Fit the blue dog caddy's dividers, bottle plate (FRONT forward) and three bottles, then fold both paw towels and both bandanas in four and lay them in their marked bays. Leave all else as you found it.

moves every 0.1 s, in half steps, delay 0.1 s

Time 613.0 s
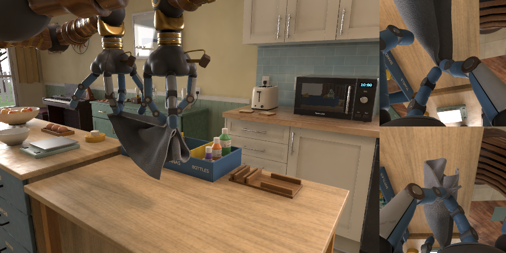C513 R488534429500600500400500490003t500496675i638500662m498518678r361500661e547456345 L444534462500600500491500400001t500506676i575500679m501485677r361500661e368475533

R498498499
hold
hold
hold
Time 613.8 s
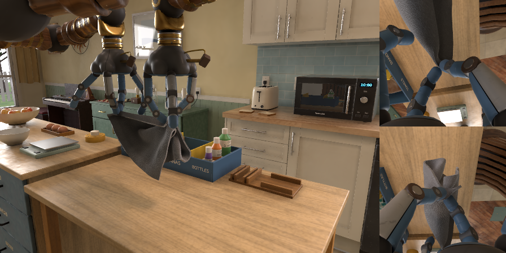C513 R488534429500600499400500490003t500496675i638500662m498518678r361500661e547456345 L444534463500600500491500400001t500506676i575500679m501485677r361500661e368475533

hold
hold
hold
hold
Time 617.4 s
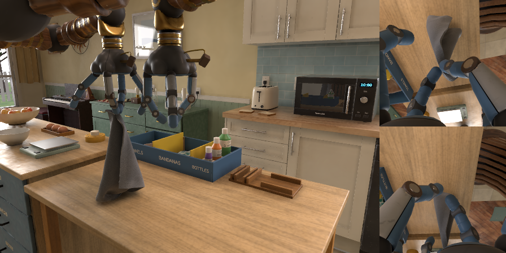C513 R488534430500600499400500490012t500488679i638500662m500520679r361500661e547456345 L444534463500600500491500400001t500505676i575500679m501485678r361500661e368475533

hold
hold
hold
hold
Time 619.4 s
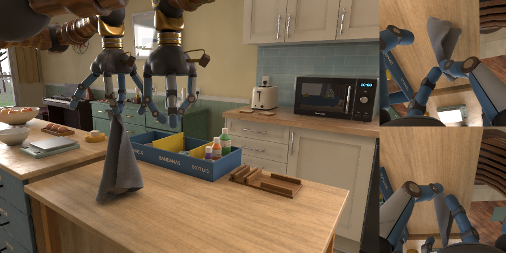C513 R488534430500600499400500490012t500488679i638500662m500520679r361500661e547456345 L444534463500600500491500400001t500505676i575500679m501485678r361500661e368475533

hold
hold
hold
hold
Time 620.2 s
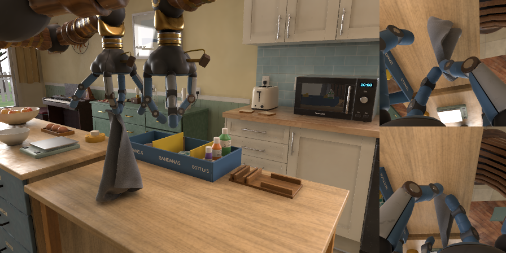C513 R488534430500600499400500490012t500488679i638500662m500520679r361500661e547456345 L444534463500600500491500400001t500505676i575500679m501485678r361500661e368475533

hold
hold
hold
hold
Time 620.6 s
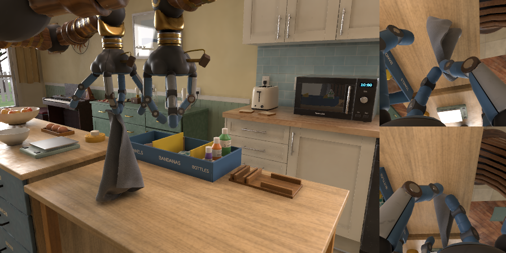C513 R488534430500600499400500490012t500488679i638500662m500520679r361500661e547456345 L444534463500600500491500400001t500505676i575500679m501485678r361500661e368475533

hold
hold
R503502497 L501494498500502500500
R510506492500502500500 L503488495500504500500
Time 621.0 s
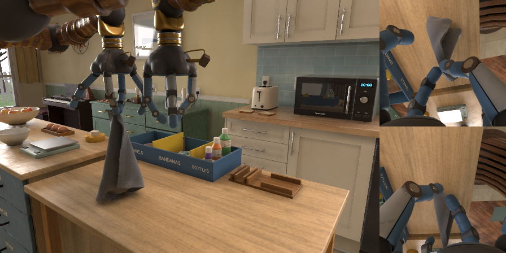C513 R488534429500600499401500490012t500488679i638500662m500520679r361500661e547456345 L444533463500600500490500401001t500505676i575500679m501485678r361500661e368475532

R524510488500506500500 L511480490500508500500
R537514485500508500500e500508463 L516472488500512500500
R550518482500508500500e498510454 L521464483500514500500
R555522479501510498500e499518450 L525460484500516500500
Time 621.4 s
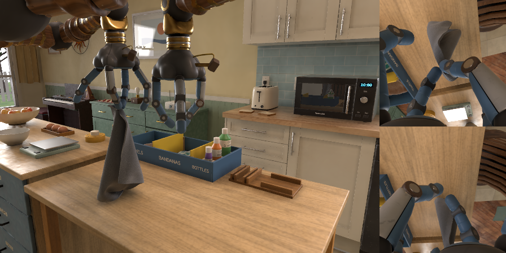C513 R496537427499600499400499495012t500488679i638500662m500520679r361500661e547458336 L448528460500600500482500402001t500505676i575500679m501485678r361500661e373472531

R557522480501510498500e496518451 L525460482500518500500
R555522479500510500500e494516453 L525460484500518500500e534474488
R555522479500510500500 L523460483500518500500e526458488
R557520480501512498500 L525458484501518498500e523440485
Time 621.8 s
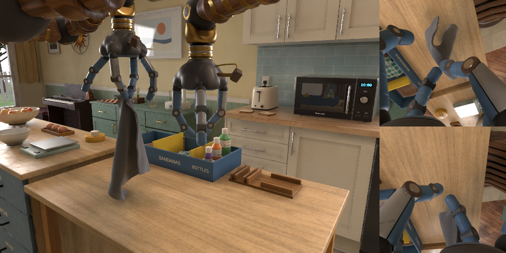C513 R510543422499600500400499503012t500488679i638500662m500520679r361500661e546462325 L454519457500600500469500405001t500505676i575500679m501485678r361500661e381465528

R555524479501512498500 L525464482500516500500e527456484
R555524479501510498500 L528466480500516500500e533478484
R553526479501510498500 L532468480500518500500e538490483
R551526480501512498500 L537470477501518498500e543490478
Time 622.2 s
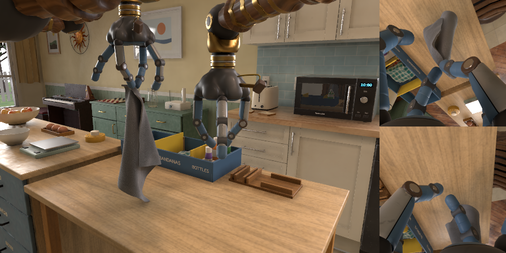C513 R522548418499600500401499511012t500488679i638500662m500520679r361500661e544466316 L461512452499600500456500410001t500505676i575500679m500485678r361500661e388457524

R546528481501512498500 L541476469500518500500e548490475
R542528482501512498500 L547480465500520500500e556492469
R540530484499514498500 L551484464501520498500e556496467
R538530483498514499500 L551488464501518498500e557500465
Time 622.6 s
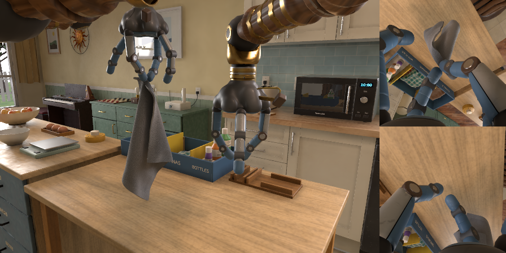C513 R533556414499600500402499521012t500488679i638500662m500520679r361500661e543470311 L472507445499600500443500418001t500505676i575500679m500485678r361500661e400455517

R539530485501512498500 L551490464498518499500e558500461
R537532485501512498500 L551490462499518498500
R537530485501512498500 L551490462501518498500
R535528484501512498500 L551490464501518498500
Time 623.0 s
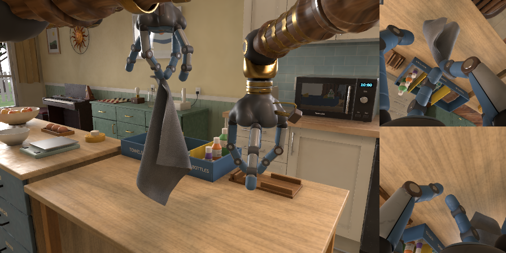C513 R541562411499600499404500529012t500488679i638500662m500520679r361500661e542473309 L483506438499600499434499425001t500505676i575500679m500485678r361500661e409455511

R533526486500512500500 L546490467501516498500
R528524489500510500500 L537492470501514498500e536496466
R519516492501506498500 L524494479501510498500
R510508494501504498500 L513496489
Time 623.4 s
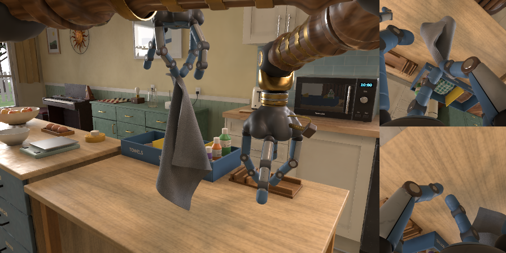C513 R549568408499600500407499537012t500488679i638500662m500520679r361500661e541478306 L494504431499600500425499434001t500505676i575500679m499485678r361500661e420454501

L503496497499502498500
hold
hold
hold
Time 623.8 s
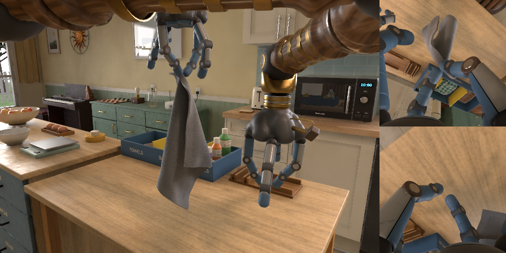C513 R549569408499600500407500538012t500488679i638500662m500520679r361500661e541478306 L495504430500600499424499435001t500505676i575500679m499485678r361500661e420454501

hold
hold
hold
L494498498
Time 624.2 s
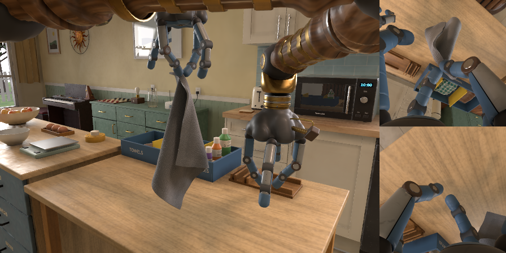C513 R549569408499600500407500538012t500488679i638500662m500520679r361500661e540478306 L495504430500600499424500435001t500505676i575500679m499485678r361500661e420454501

hold
hold
hold
hold
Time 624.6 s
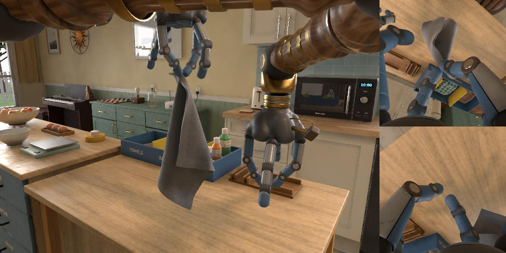C513 R549569408500600500407500538012t500488679i638500662m500520679r361500661e540478306 L495504430500600499424500435001t500505676i575500679m499485678r361500661e420454501

hold
hold
L496498501
hold
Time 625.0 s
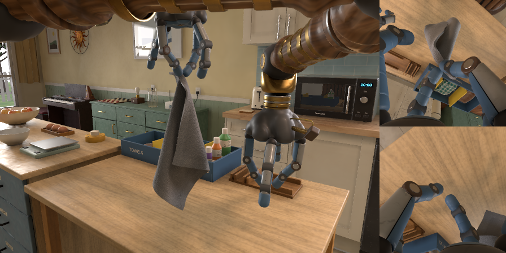C513 R549569408500600500407500538012t500488679i638500662m500520679r361500661e541478306 L495504430500600499424500435001t500505676i575500679m499485678r361500661e420454501

hold
hold
hold
hold
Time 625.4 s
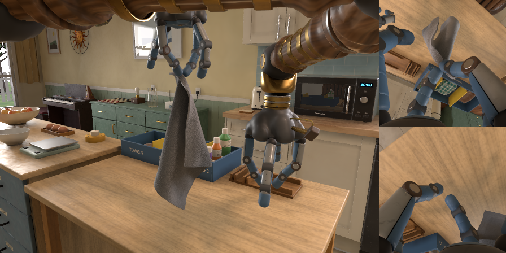C513 R549569408500600500407500538012t500488679i638500662m500520679r361500661e541478306 L495504430500600499424500435001t500505676i575500679m499485678r361500661e420454501

hold
hold
hold
hold
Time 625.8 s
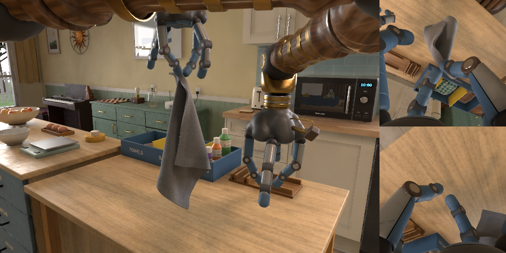C513 R549569408500600500407500538012t500488679i638500662m500520679r361500661e541478306 L495504430500600499424500435001t500505676i575500679m499485678r361500661e420454501

hold
hold
hold
hold
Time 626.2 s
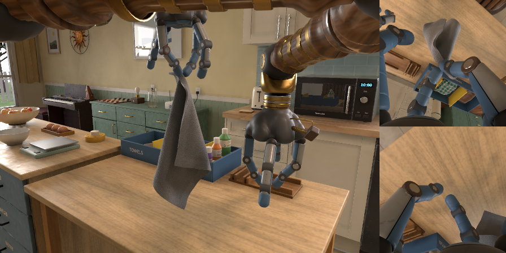C513 R549569408500600500407500538012t500488679i638500662m500520679r361500661e541478306 L495504430500600499424500435001t500505676i575500679m499485678r361500661e420454501

hold
hold
hold
hold
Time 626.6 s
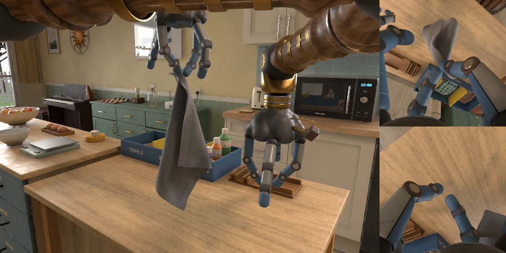C513 R549569408500600500407500538012t500488679i638500662m500520679r361500661e540478306 L495504430500600499424500435001t500505676i575500679m499485678r361500661e420454501

hold
hold
hold
hold
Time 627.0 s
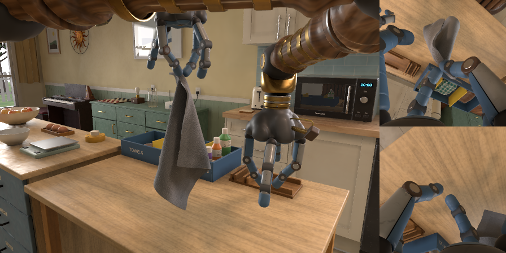C513 R549569408500600500407500538012t500488679i638500662m500520679r361500661e540478306 L495504430500600499424500435001t500505676i575500679m499485678r361500661e420454501

hold
hold
hold
hold
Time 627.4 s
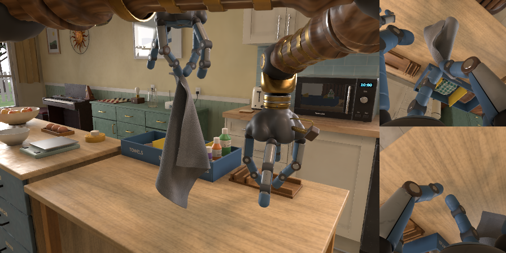C513 R549569408500600500407500538012t500488679i638500662m500520679r361500661e540478306 L495504430500600499424500435001t500505676i575500679m499485678r361500661e420454501

hold
hold
hold
hold
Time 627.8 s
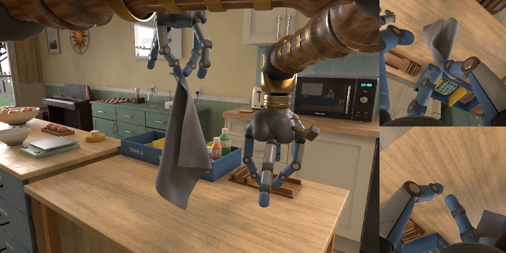C513 R549569408500600500407500538012t500488679i638500662m500520679r361500661e541478306 L495504430500600499424500435001t500505676i575500679m499485678r361500661e420454501

hold
hold
hold
hold
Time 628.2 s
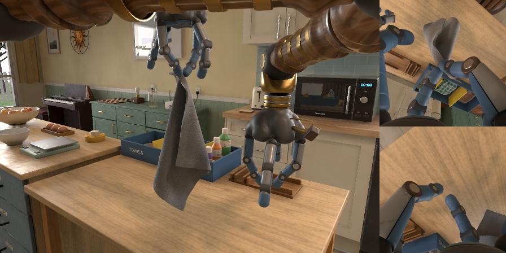C513 R549569408500600500407500538012t500488679i638500662m500520679r361500661e540478306 L495504430500600499424500435001t500505676i575500679m499485678r361500661e420454501

hold
hold
hold
hold
